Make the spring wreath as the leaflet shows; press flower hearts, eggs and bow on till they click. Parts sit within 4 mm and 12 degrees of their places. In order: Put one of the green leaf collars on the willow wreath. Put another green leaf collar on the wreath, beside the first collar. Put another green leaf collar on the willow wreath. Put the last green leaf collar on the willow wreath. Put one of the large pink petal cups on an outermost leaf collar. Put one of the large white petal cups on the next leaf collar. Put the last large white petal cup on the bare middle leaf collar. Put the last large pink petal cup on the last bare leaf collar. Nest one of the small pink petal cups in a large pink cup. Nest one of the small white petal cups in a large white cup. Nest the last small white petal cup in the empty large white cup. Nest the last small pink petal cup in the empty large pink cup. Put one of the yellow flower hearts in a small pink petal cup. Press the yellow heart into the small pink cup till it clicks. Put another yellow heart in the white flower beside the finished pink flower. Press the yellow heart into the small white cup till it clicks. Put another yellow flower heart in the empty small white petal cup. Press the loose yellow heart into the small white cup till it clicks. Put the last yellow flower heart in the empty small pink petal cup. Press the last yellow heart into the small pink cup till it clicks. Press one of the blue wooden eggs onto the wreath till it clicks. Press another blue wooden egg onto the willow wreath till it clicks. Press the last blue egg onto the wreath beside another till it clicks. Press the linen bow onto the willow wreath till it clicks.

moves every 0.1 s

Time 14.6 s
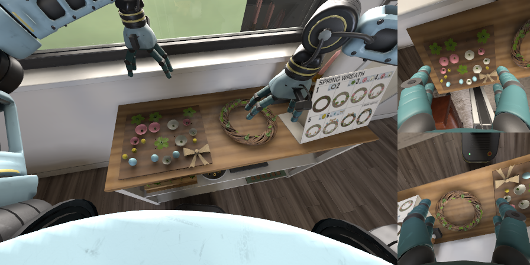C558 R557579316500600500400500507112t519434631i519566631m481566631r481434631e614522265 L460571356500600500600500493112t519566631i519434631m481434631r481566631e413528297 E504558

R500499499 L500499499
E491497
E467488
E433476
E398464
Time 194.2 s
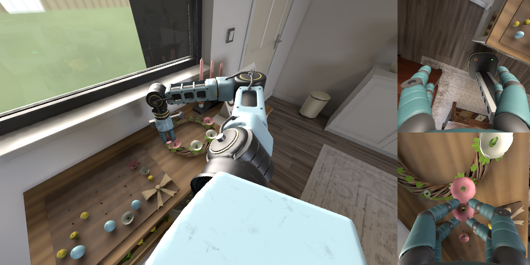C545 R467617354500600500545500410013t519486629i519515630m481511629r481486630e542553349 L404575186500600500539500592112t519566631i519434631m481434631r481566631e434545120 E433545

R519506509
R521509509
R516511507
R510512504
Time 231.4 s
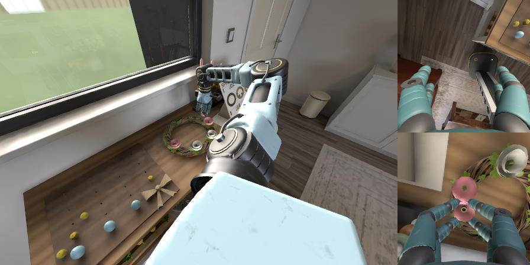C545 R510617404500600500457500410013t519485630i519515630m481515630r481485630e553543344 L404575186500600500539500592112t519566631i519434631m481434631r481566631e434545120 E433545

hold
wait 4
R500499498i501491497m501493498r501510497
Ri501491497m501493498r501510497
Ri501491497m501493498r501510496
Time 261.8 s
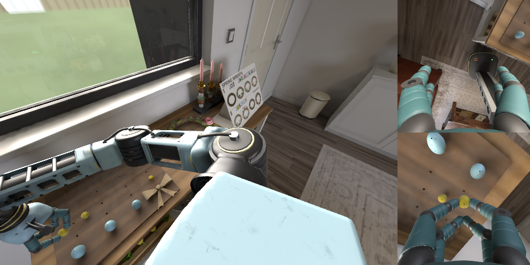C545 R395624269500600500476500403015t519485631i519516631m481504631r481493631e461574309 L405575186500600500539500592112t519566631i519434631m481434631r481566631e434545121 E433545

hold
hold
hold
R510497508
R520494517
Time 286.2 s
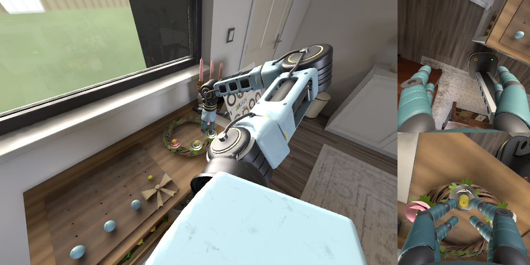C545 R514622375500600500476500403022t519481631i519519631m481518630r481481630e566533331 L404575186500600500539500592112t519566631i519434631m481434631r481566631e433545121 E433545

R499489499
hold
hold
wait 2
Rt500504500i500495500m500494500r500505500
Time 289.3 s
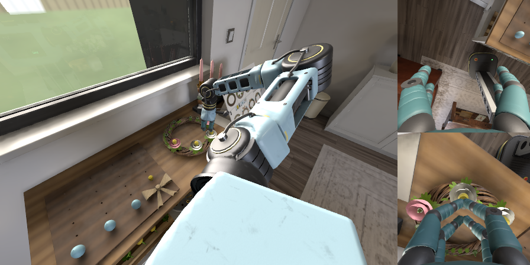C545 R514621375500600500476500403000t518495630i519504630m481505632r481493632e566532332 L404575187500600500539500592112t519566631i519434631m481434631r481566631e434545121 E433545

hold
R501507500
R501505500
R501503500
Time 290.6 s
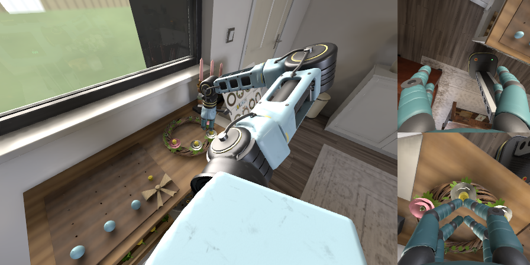C545 R514618375500600500476500403006t518488631i519510631m481509631r481489631e567532329 L404575186500600500539500592112t519566631i519434631m481434631r481566631e434545120 E433545

R472468475t500488500i500514500r500487500
R458477464500502500500
R449488457500502500500
R445497454
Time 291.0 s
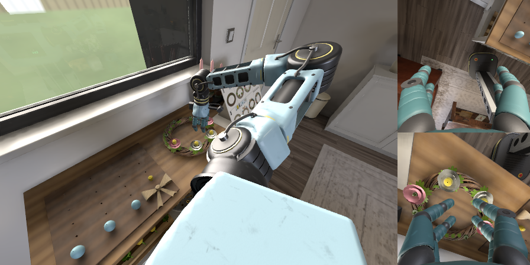C545 R503610366500600500474500404031t518476631i519523631m481523632r481477631e566531330 L404575186500600500539500592112t519566631i519434631m481434631r481566631e433545121 E433545

R443502453500502501500
R444504452
R443505452499502501500
R444509452499502501500
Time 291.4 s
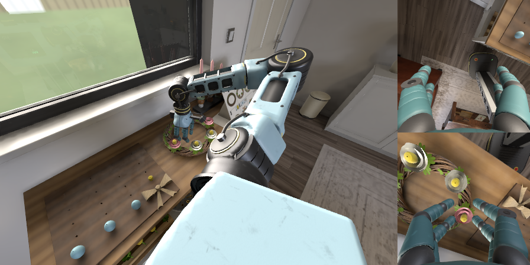C545 R485611351501600501472501404032t518476631i519524631m481524632r481476631e558537339 L404575186500600500539500592112t519566631i519434631m481434631r481566631e434545121 E433545

R444513452499502501500
R445517453500502501500
R446520453500502501500
R447523454500502501500
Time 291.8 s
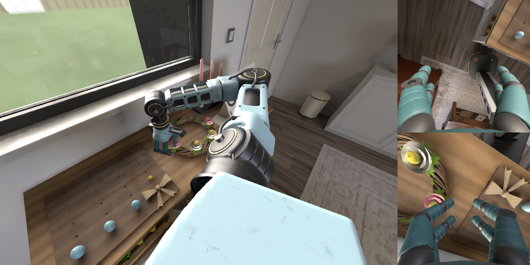C545 R467615337501600500470501405032t518476631i519524631m481524632r481476631e542554349 L404575186500600500539500592112t519566631i519434631m481434631r481566631e434545121 E433545

R448525456500502501500e436559506
R453525459500502501500e440549499
R459523464
R469518472500501501500
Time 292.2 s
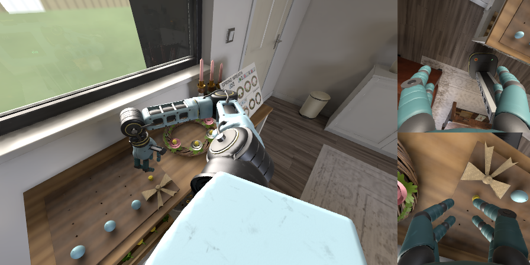C545 R452623324501600500468500405032t518476631i519524631m481524632r481476631e523571350 L404575186500600500539500592112t519566631i519434631m481434631r481566631e434545120 E433545

R478513480
R488507489
R494503495
R499501498
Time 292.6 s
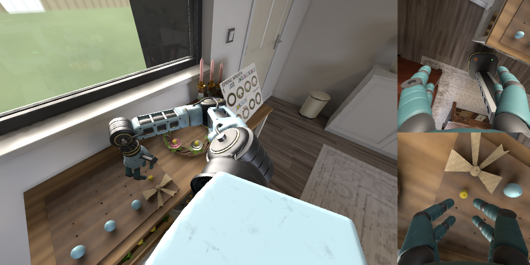C545 R446627319500600500467500405032t518476631i519524631m481524632r481476631e516576349 L405575186500600500539500592112t519566631i519434631m481434631r481566631e434545121 E433545

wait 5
R501500501
hold
hold
hold
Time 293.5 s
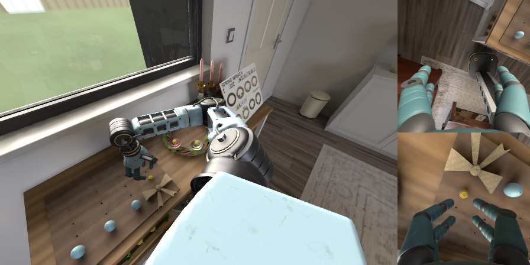C545 R446627319500600500467500405032t518476631i519524631m481524632r481476631e516576349 L404575186500600500539500592112t519566631i519434631m481434631r481566631e434545121 E433545

R502508500
R502516500
R502525500
R501528500
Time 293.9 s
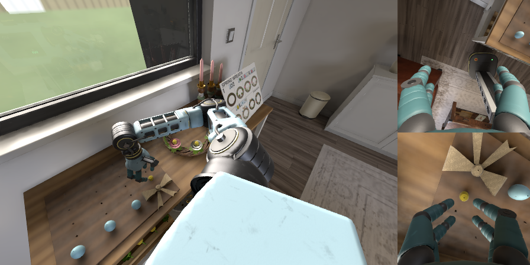C545 R446632319500600500467500406032t518476631i519524631m481524632r481476631e516577349 L404575186500600500539500592112t519566631i519434631m481434631r481566631e434545121 E433545

R501524500
R501519500
hold
R501505500
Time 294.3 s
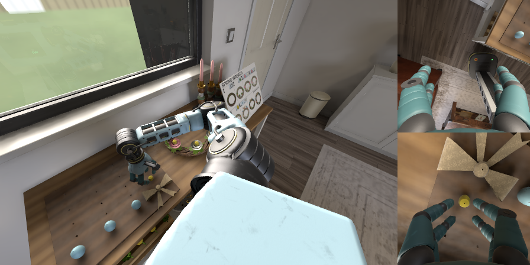C545 R446638319500600500467500405032t518476631i519524631m481524632r481476631e517579348 L404575186500600500539500592112t519566631i519434631m481434631r481566631e434545121 E433545

hold
hold
hold
Rt500505500i500495500m500494500r500505500
hold
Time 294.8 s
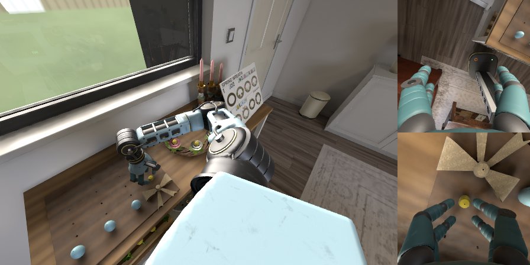C545 R446638319500600500467500405028t518478631i519522631m481522632r481478631e517579348 L404575186500600500539500592112t519566631i519434631m481434631r481566631e434545121 E433545

Rt500505500m500494500r500505500
Rt500505500i500495500m500494500r500505500
Rt500505500i500495500m500494500r500505500
Rt500505500m500494500r500505500
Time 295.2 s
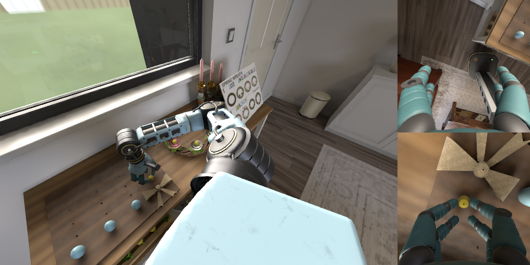C545 R446638319500600500467500405018t518483631i519517631m481515632r481484631e517579348 L404575186500600500539500592112t519566631i519434631m481434631r481566631e434545121 E433545

Rt500501500i500501500m500494500r500505500
Rm500494500r500505500
Rm500494500r500505500
Ri500499500m500494500r500505500
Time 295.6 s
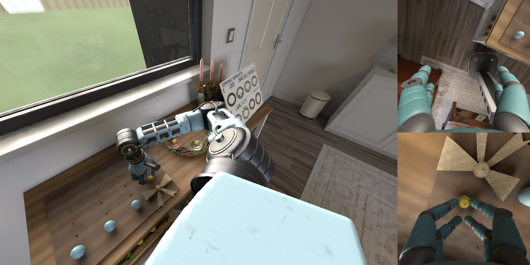C545 R446638319500600500467500405019t518484631i519519631m481508632r481489631e517579348 L404575186500600500539500592112t519566631i519434631m481434631r481566631e434545121 E433545

Ri500499500r500505500
Rr500505500
Rt500502499i500497499m500497498r500502499
Rt500505498i500492498m500492496r500506497
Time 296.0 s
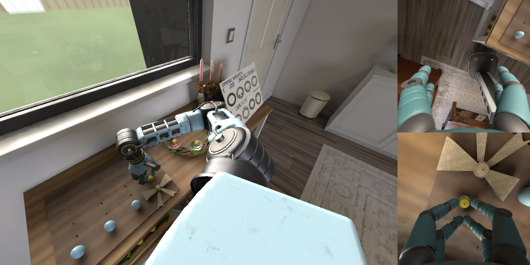C545 R446638319500600500467500405018t518484631i519518631m481506632r481492631e517579348 L404575186500600500539500592112t519566631i519434631m481434631r481566631e434545121 E433545

Rt500508497i500487495m500487493r500511494
Rt500509497i500486495m500486493r500512494
R501499500
R501493500
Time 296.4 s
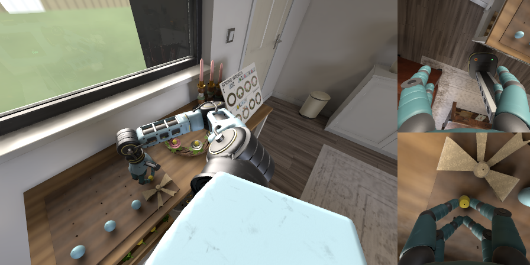C545 R446638319500600500467500405015t518486631i519517631m481504631r481493631e517579348 L404575186500600500539500592112t519566631i519434631m481434631r481566631e434545121 E433545

R501486500
R501474499
R501465500
R500463500
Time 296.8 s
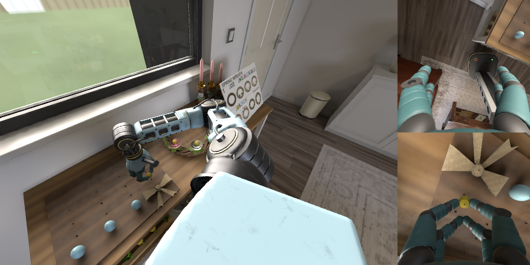C545 R446630319500600500467500405015t518486631i519517631m481504631r481493631e517577348 L404575186500600500539500592112t519566631i519434631m481434631r481566631e434545121 E433545

R501469500
R501480500
hold
hold
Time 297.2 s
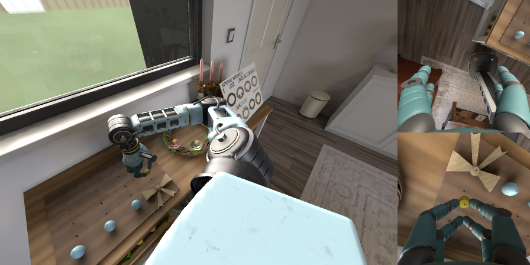C545 R446624319500600500467500405015t518486631i519517631m481504631r481493631e516575349 L404575186500600500539500592112t519566631i519434631m481434631r481566631e434545121 E433545

hold
hold
R506496507
R513492517
R523486531
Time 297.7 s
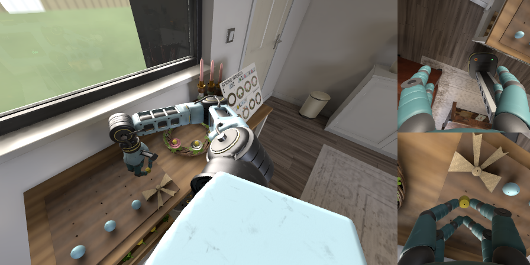C545 R447623321500600500467500405015t518486631i519517631m481504631r481493631e518574350 L405575186500600500539500592112t519566631i519434631m481434631r481566631e434545121 E433545

R532482542
R537480551
R540482554
R541487556
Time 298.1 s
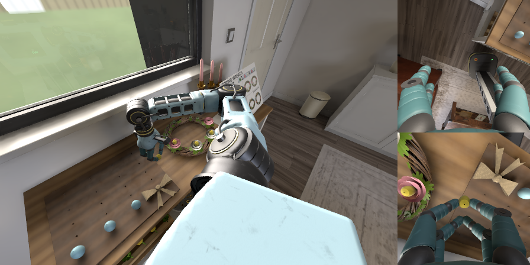C545 R457618335500600500467500405015t518486631i519517631m481504631r481493631e532563351 L404575186500600500539500592112t519566631i519434631m481434631r481566631e434545120 E433545

R542492557
R542497558
R543500558
R543502558
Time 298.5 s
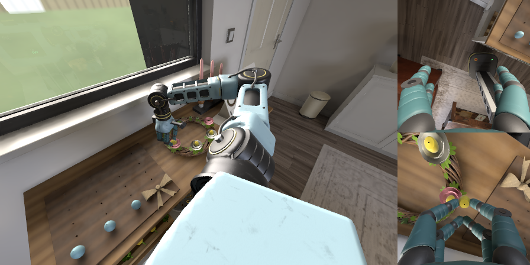C545 R470616353500600499467499405015t518486631i519517631m481504631r481493631e546549348 L404575186500600500539500592112t519566631i519434631m481434631r481566631e434545121 E433545

R543503558e521477488
R543502558e518483489
R542501558e512488492
R542501558e509493494
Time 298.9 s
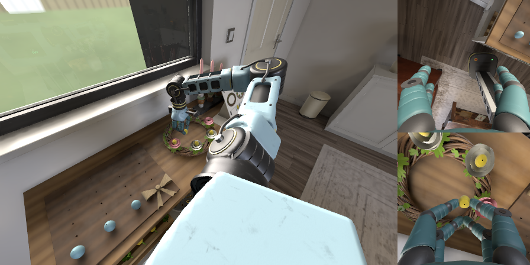C545 R483617372500600499467499405015t518486631i519517631m481504631r481493631e552542344 L404575186500600500539500592112t519566631i519434631m481434631r481566631e434545120 E433545

R543501557
R543500557
R542499556
R538499551
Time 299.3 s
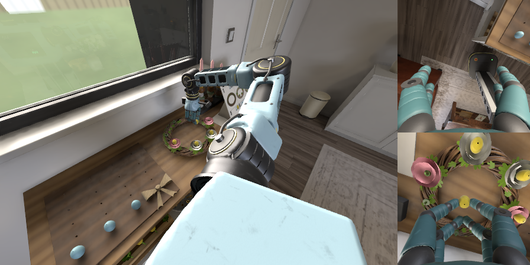C545 R496617390499600499467499405015t518486631i519517631m481504631r481493631e553542343 L404575186500600500539500592112t519566631i519434631m481434631r481566631e434545120 E433545

R533500545
R525500534
R518500524
R511499513
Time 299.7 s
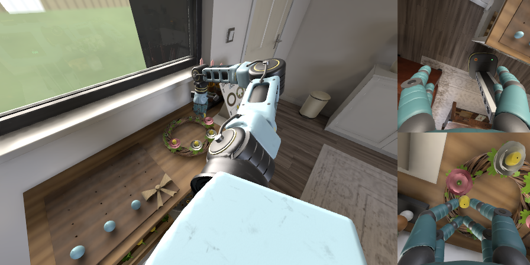C545 R506617403500600499467499405015t518486631i519517631m481504631r481493631e551544344 L404575186500600500539500592112t519566631i519434631m481434631r481566631e434545120 E433545

R505499505
hold
hold
hold
hold
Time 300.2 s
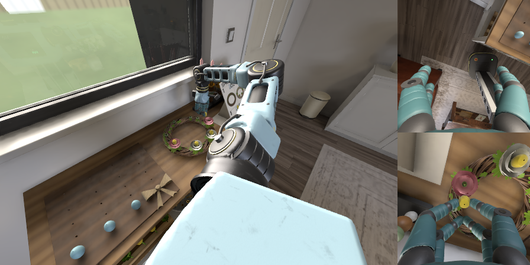C545 R507617405500600500467500405015t518486631i519517631m481504631r481493631e551544345 L404575186500600500539500592112t519566631i519434631m481434631r481566631e434545120 E433545

hold
R500499498
hold
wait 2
R508501496
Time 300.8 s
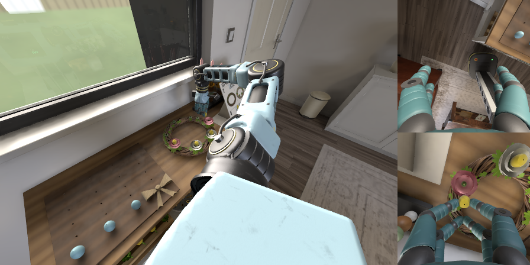C545 R507617404500600500467500405015t518486631i519517631m481504631r481493631e551544345 L404575186500600500539500592112t519566631i519434631m481434631r481566631e434545120 E433545

R514503494
R518507493
R516510494
R511511496
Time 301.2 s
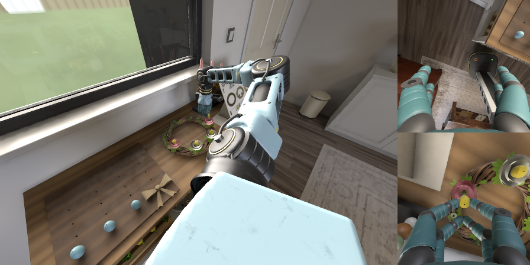C545 R511620403500600500467500405015t518486631i519517631m481504631r481493631e553542343 L404575186500600500539500592112t519566631i519434631m481434631r481566631e434545121 E433545

R505510497
R502510498
R501509499
R501506499
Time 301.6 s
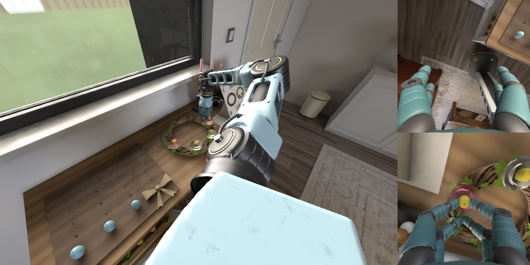C545 R512623402500600500467500405015t518486631i519517631m481504631r481493631e553542343 L404575186500600500539500592112t519566631i519434631m481434631r481566631e434545120 E433545

hold
hold
hold
Rt500506498i500490497m500491496r500509496
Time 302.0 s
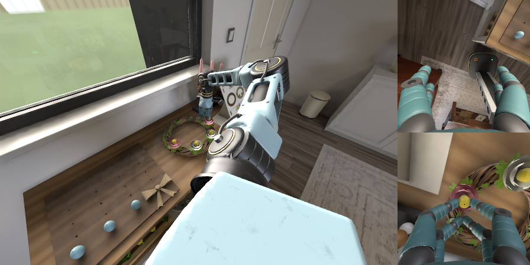C545 R512624402500600500467500405015t518486631i519517631m481504631r481493631e553542343 L404575186500600500539500592112t519566631i519434631m481434631r481566631e434545120 E433545

Rt500502500i500497499m500497499r500503499
Rt500499500i500501500m500501500r500499500
Rt500497500i500503500m500503500r500497500
Rt500495500i500505500m500505500r500495500
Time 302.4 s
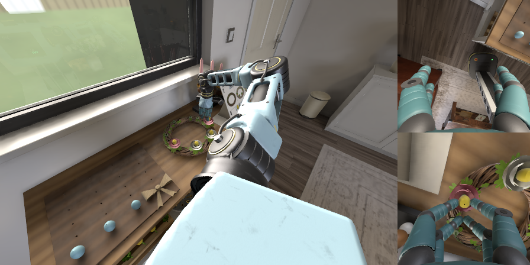C545 R512624402500600500467500405020t518483631i519519631m481506631r481491631e553542343 L404575186500600500539500592112t519566631i519434631m481434631r481566631e434545120 E433545

Rt500494500i500505500m500513500r500490500
Rt500497500i500502500
Rt500501500i500498500
Rt500502500
